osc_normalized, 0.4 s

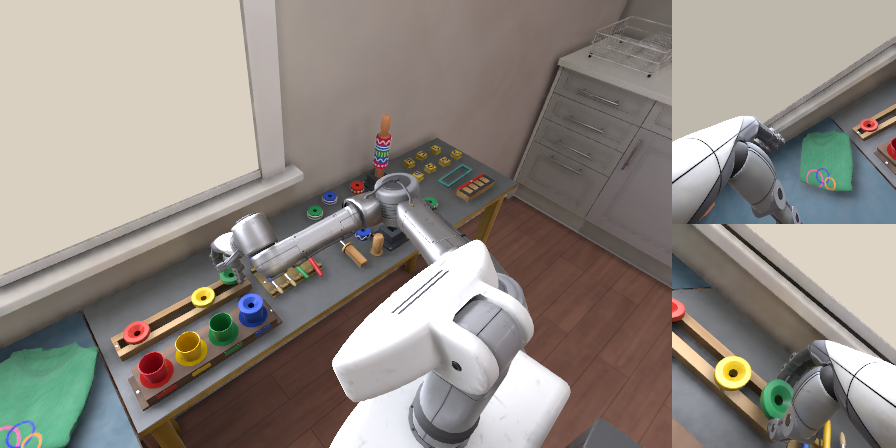R 672 -93 70, 0 0 -100, 100 1 0, 52, tips 13 15 134, 26 83 136, 7 83 136, -10 44 65. L 548 423 338, 0 0 -100, -100 0 0, 104, tips 9 10 133, 25 -112 135, 7 -113 135, -11 -113 131. Base. Camera 21 223 895, 49 -53 -69, -71 -70 3

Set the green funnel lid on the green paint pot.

[-0.156, 0.148, 0.327, -0.002, 0.001, 0.085, 0.28, 0.000, 0.000, 0.000, 0.000, 0.000, 0.000, 0.000, 0.000, 0.000, 0.000, 0.000, 0.000, 0.000, 0.000, 0.000, 0.000, 0.000, 0.000, -1.00, 0.000, 0.000, 0.000, 0.000, 0.000, 0.000, 0.000, 0.000, 0.000, 0.000, 0.000, 0.000, 0.000, 0.000, 0.000]
